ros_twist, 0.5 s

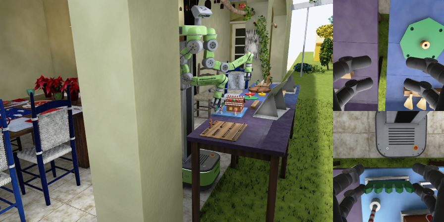R 247 -156 871, -26 6 -96, -1 100 7, 72, tips 18 -44 146, 18 44 147, -18 46 146, -18 -45 147. L 396 502 999, 0 0 -100, 0 100 0, 46, tips 18 31 131, 18 -31 131, -18 -30 131, -18 31 131. Base. Camera 890 -2220 1447, -46 84 -27, 88 47 -4

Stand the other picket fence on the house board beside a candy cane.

right_twist: {linear: {x: 0.000, y: -0.006, z: -0.017}, angular: {x: -0.03, y: 0.01, z: 0.00}}
right_gripper: {position: 0.072}
right_thumb: {thumb_x: 0.000, thumb_y: 0.000, thumb_z: 0.000}
right_index: {index_x: 0.000, index_y: 0.000, index_z: 0.000}
right_middle: {middle_x: 0.000, middle_y: -0.002, middle_z: 0.000}
right_ring: {ring_x: 0.000, ring_y: 0.002, ring_z: 0.000}
left_twist: {linear: {x: 0.000, y: 0.000, z: 0.000}, angular: {x: 0.00, y: 0.00, z: 0.00}}
left_gripper: {position: 0.046}
left_thumb: {thumb_x: 0.000, thumb_y: 0.000, thumb_z: 0.000}
left_index: {index_x: 0.000, index_y: 0.000, index_z: 0.000}
left_middle: {middle_x: 0.000, middle_y: 0.000, middle_z: 0.000}
left_ring: {ring_x: 0.000, ring_y: 0.000, ring_z: 0.000}
cmd_vel: {linear: {x: 0.000, y: 0.000}, angular: {z: 0.000}}
